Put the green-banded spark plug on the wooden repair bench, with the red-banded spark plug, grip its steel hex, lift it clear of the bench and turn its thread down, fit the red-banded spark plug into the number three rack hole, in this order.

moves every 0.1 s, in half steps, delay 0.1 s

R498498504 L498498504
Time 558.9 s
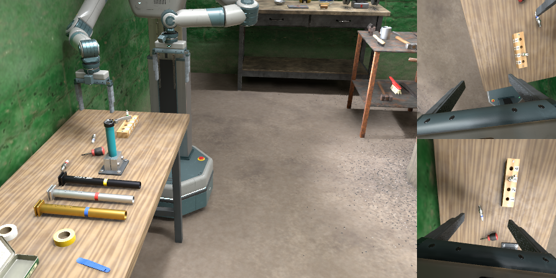C527 R381676669500600500598500480128e349609748 L459654702500600500402500520128e541583725

B501502504
B503506513
B506511525
B508517537
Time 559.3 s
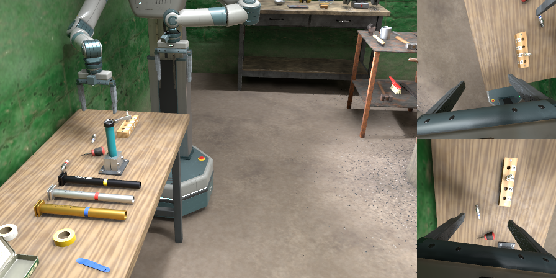C527 R386676667500600500599500483128e352609746 L464654702500600500401500517128e544583726

L507500499 B510522548
B512527557
B514530565
B515533570
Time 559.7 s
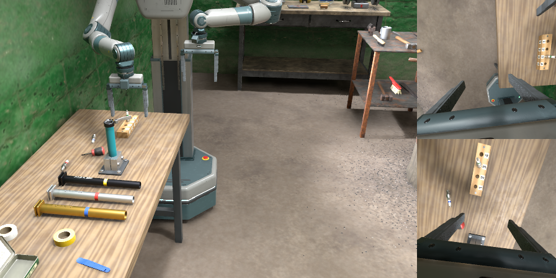C527 R424677655500600500600500499128e375609730 L495654702500600500400500502128e568583737

B515534574
B515535575
B515534574
B514533571
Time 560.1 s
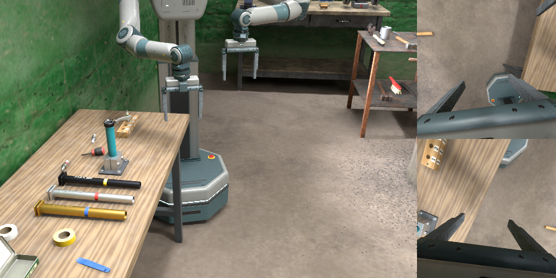C527 R481677648500600500598500521128e415609711 L540654710500600500402500479128e602583761

B513530566
B512526558
B510522548
B508517537
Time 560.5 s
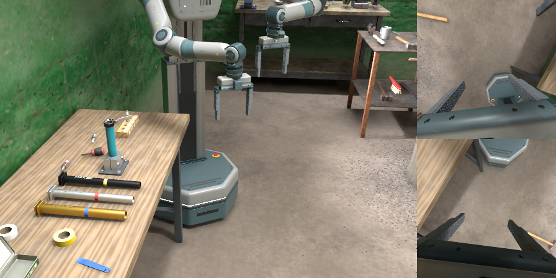C527 R530676654499600500592501539128e454609702 L576654726499600500408499461128e628583788

B506511526
B503506514
hold
hold
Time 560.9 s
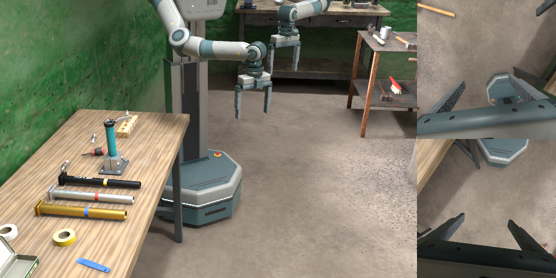C527 R546676658499600500589501545128e471609700 L587654733499600500411499455128e636583801

hold
hold
hold
hold
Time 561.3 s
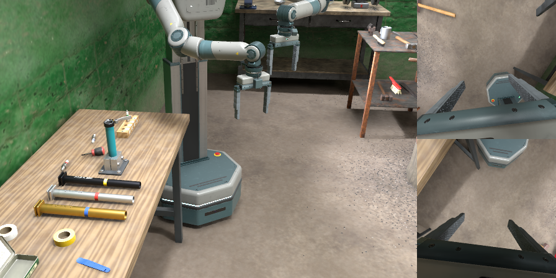C527 R545676657500600500589500545128e471609700 L586654732500600500411500455128e636583801

hold
hold
R492498503500500500493
R474498509500498500500
